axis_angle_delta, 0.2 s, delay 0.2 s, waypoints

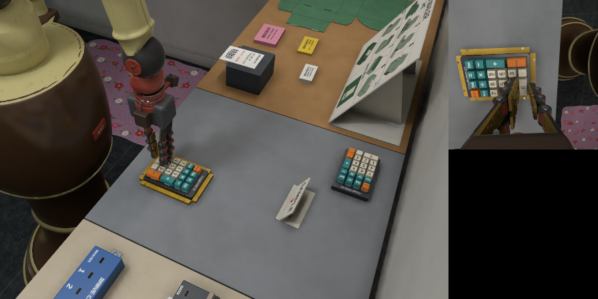R 383 -36 50, 0 0 -100, -98 17 0, 19. Base. Camera 708 -622 779, -18 65 -74, 96 27 0

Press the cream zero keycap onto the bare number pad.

position: 0.1 -0.1 0.2; rotation: 0.51 0.86 0.02 0.2; gripper: 2.0
base: 0.0 -0.1 0.0
